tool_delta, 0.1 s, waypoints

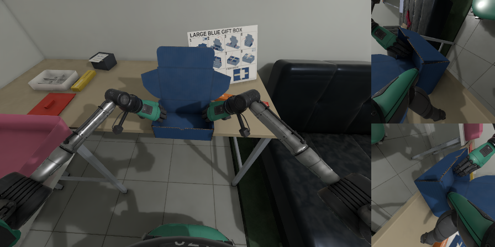R 143 494 455, 26 81 52, -96 27 6, 79, tips 15 -2 125, 20 91 126, 4 92 126, -12 97 121, -27 95 107. L -160 494 463, -19 80 57, -96 -27 6, 78, tips 15 2 125, 20 -91 126, 4 -90 125, -13 -96 121, -28 -97 106. Base. Head 3 45. Camera 1333, 0 76 65, 100 1 0

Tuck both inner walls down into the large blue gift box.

R511493524506499496486t501500500i504482500m500504500r500500500l499502499 L511508523495500503487t500500500i504516500m500496500r500501500l500500500 B500500500 E502500
